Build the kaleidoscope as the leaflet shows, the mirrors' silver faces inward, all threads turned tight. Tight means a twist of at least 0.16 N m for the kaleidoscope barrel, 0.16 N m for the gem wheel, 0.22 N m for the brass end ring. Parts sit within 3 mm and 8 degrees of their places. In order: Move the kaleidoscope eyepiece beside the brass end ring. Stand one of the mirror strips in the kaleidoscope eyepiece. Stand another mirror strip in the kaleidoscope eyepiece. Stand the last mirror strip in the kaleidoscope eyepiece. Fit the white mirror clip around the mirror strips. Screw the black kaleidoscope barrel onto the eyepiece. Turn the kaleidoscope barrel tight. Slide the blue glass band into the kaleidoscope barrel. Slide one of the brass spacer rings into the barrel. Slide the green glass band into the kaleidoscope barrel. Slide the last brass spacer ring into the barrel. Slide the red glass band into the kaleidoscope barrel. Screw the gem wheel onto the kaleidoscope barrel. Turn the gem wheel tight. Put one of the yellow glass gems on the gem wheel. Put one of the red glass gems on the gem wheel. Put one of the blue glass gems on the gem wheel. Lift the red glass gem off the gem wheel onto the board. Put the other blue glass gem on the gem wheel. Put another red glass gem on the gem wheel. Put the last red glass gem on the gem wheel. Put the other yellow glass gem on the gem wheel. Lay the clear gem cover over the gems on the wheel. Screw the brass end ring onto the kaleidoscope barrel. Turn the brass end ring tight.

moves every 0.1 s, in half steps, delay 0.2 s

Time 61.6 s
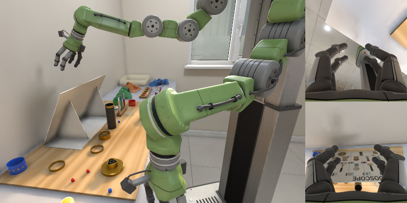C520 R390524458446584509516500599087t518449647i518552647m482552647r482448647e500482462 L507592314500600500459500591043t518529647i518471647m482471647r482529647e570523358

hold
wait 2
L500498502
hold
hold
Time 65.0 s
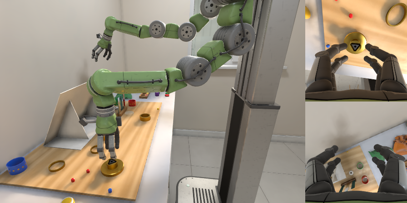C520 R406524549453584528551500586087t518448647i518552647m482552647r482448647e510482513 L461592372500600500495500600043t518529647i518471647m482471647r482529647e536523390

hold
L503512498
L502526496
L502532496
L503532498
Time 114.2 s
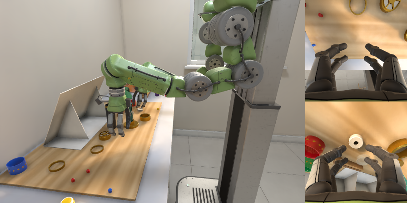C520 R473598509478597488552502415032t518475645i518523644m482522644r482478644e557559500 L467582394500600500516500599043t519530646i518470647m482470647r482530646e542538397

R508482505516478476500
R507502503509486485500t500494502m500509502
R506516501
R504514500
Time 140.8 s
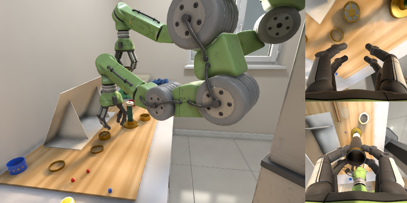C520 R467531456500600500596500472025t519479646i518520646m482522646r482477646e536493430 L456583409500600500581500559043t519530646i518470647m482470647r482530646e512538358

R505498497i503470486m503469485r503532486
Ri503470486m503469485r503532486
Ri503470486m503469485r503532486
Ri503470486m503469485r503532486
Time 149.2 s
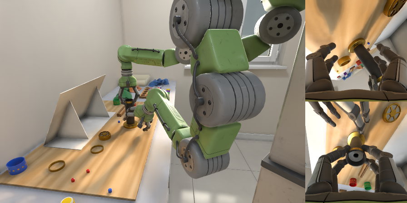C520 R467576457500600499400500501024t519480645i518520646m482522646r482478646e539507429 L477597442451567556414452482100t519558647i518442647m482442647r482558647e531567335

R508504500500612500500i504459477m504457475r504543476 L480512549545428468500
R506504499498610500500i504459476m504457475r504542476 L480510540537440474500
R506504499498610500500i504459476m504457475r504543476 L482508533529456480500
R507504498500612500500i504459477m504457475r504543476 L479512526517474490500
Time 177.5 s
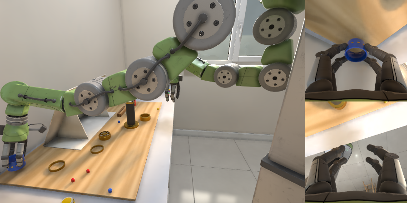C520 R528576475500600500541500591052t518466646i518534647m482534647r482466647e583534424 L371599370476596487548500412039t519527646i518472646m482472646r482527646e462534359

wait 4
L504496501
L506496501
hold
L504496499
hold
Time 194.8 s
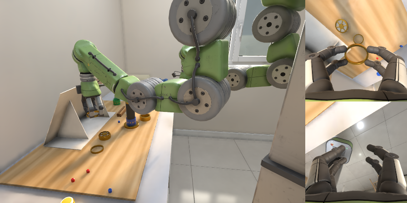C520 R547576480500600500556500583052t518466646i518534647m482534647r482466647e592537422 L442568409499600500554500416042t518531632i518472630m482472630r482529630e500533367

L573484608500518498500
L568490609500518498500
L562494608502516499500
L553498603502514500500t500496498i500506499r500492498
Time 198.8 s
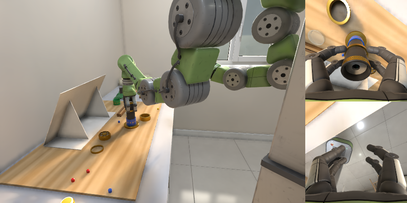C520 R547576480500600500556500583052t518466646i518534647m482534647r482466647e592537421 L468591457500600500531499405042t518530631i518472631m482471631r482529631e503542390

L501520496
hold
L500502498
hold
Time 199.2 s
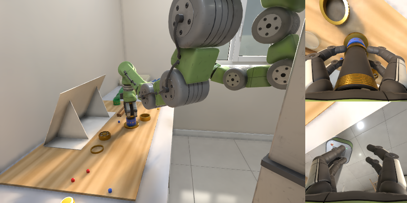C520 R547576480500600500556500583052t518466646i518534647m482534647r482466647e592537421 L468596457500600500531500405042t518530631i518472631m482471631r482529631e504544389

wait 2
L500496498t500498499i500503499m500504499r500496499
Lt500499500i500501500m500501500r500499500
L501496496t500501500i500499500m500499500r500501500
Lt500502500i500498500m500498500r500502500
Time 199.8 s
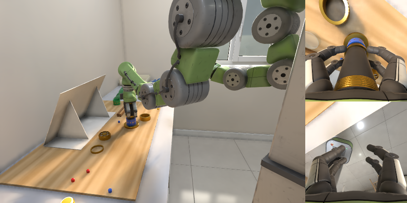C520 R547576480500600500556500583052t518466646i518534647m482534647r482466647e592537421 L468596457500600500531500405043t518530631i518472631m482471631r482529631e504544389

L500498498t500503500i500498500m500497500r500503500
L500496498t500505504i500493505m500494505r500506505
L500482498t500503503i500494504
L500464498i500496503r500503503
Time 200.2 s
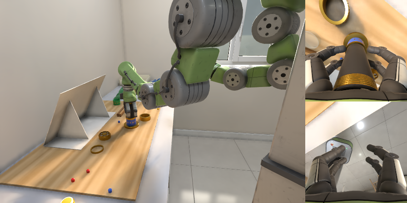C520 R547576480500600500556500583052t518466646i518534647m482534647r482466647e592537421 L468595457500600500531500405047t518533632i518469631m482469631r482531631e504544389

L502438499
L502420499
L502412499
L500414498t500501501i500499501m500499501r500501501
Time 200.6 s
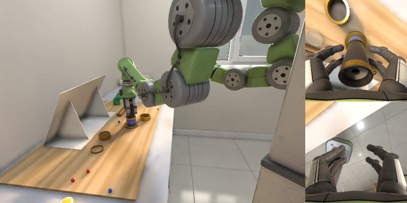C520 R547576480500600500556500583052t518466646i518534647m482534647r482466647e592537421 L468586457500600500531500405055t518535634i518464635m482465636r482536635e503539390

L497432495t500501502e494448507
L492454492500498500500t500501502
L475476477500494500500
L454492460498490500500
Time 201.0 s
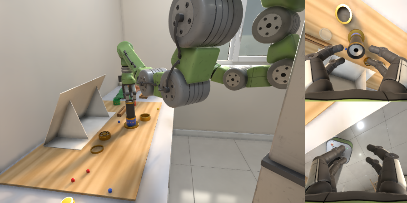C520 R547576480500600500557500583052t518466646i518534647m482534647r482466647e593536421 L467569456500600500531500405057t518536636i518463636m482464637r482537636e502530391

L431498446498484500500
L417502435500478500500
L410510429500476502500
L410516429500476502500
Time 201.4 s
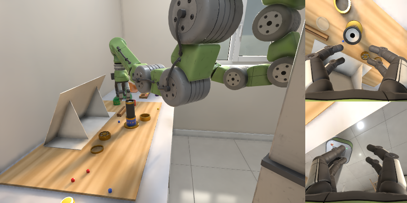C520 R547576480500600500556500583052t518466646i518534647m482534647r482466647e593536421 L455568448500600500541500409057t518536637i518463636m482463637r482537636e496529386

L424522438500480500500
L442528451500486502500
L462528468500490502500
L481522483500494502500
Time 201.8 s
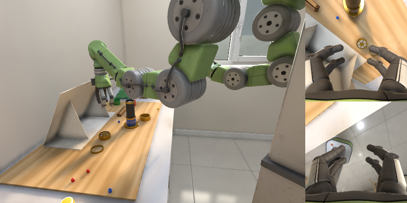C520 R547576480500600500556500583052t518466646i518534647m482534647r482466647e593536421 L437572434501600500555500416057t518536637i518463636m482463637r482537636e489533381

L494512492
hold
hold
hold
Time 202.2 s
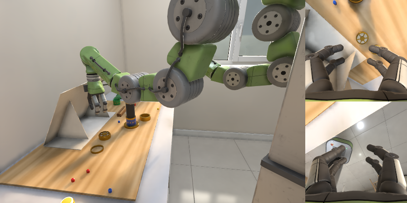C520 R547576480500600500556500583052t518466646i518534647m482534647r482466647e593536421 L433576430500600500558500418057t518536637i518463636m482463637r482537636e488535380

hold
hold
L502498500
hold
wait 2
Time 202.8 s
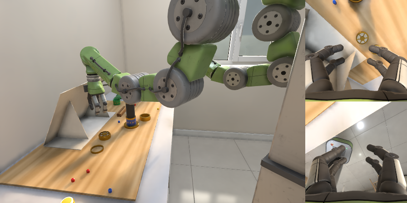C520 R547576480500600500556500583052t518466646i518534647m482534647r482466647e593536421 L433576431500600500558500418057t518536637i518463636m482463637r482537636e488535380

L502498499 B502498499
B509491498
B520482496
B529473493
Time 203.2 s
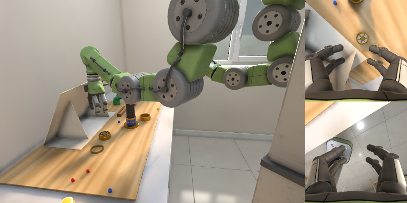C520 R548576481500600500557500582052t518466646i518534647m482534647r482466647e593536423 L433576432500600500558500418057t518536637i518463636m482463637r482537636e488535383

B537466490
B542460489
B544458489
B543458489
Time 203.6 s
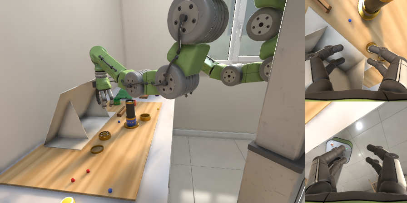C520 R553576503500600500559500581052t518466646i518534647m482534647r482466647e597537444 L437576458500600500555500417057t518536637i518463636m482463637r482537636e491535406

B541461490
B536466491
B529473493
B520481495
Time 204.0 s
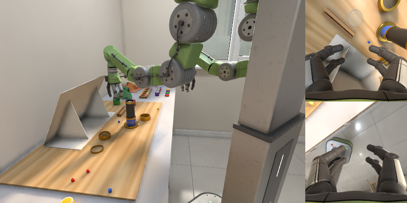C520 R561577529500600500561500579052t518466646i518534647m482534647r482466647e603536467 L444576487499600499553500415057t518536637i518463636m482463637r482537636e495535433

B511490497
B506495498
B510492498
B521483496
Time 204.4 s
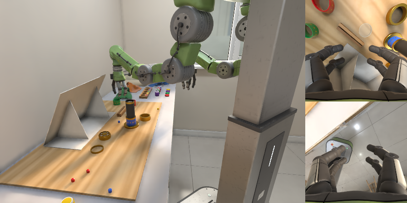C520 R564577538500600500562500578052t518466646i518534647m482534647r482466647e605536475 L446576497499600499552500414057t518536637i518463636m482463637r482537636e497535442

B532474493
B540467491
B545462490
B547460489
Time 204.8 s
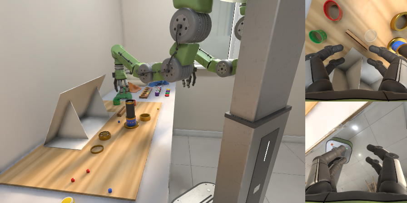C520 R567576552500600501564500577052t518466646i518534647m482534647r482466647e607537492 L449576514500600500550500413057t518536637i518463636m482463637r482537636e499535460

B547461489
B544464490
B538469492
B530475493
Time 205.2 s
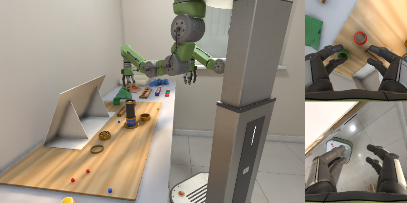C520 R575577581500600500566500575052t518466646i518534647m482534647r482466647e613536517 L456576547499600499547500412057t518536637i518463636m482463637r482537636e504535489

B521483495
B511491498
hold
hold
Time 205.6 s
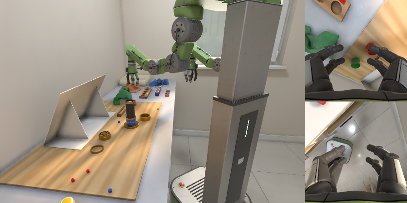C520 R580577595500600499567501574052t518466646i518534647m482534647r482466647e616536529 L460577562499600499546500411057t518536637i518463636m482463637r482537636e507535503

hold
hold
hold
hold
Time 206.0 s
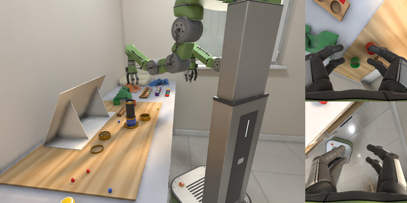C520 R579576592500600500567500574052t518466646i518534647m482534647r482466647e616536529 L459576559500600500546500411057t518536637i518463636m482463637r482537636e507535503

hold
hold
hold
L499498494
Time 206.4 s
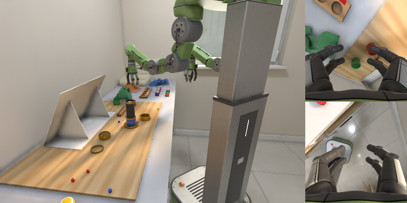C520 R579577594500600500567500574052t518466646i518534647m482534647r482466647e616536529 L459576561499600499546500411057t518536637i518463636m482463637r482537636e507535503

L485502488500498500500
L466508480
L441520466500496500500
L424532454500492500500
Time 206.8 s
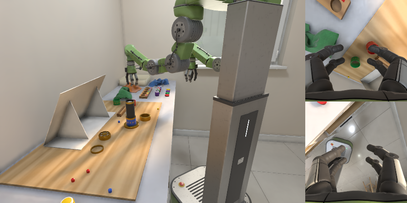C520 R579576593500600500567500574052t518466646i518534647m482534647r482466647e616536529 L455577558500600500547500412057t518536637i518463636m482463637r482537636e505535502

L413542445502490500500
L409548445502490500500
L422546452502492500500
L445538464500494502500
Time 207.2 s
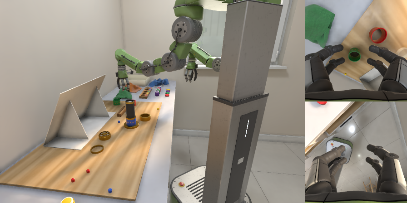C520 R579576593500600500567500574052t518466646i518534647m482534647r482466647e616536529 L437586548501600500553500415057t518536637i518463636m482463637r482537636e495536499

L472532481
L491524493
L500512498
hold
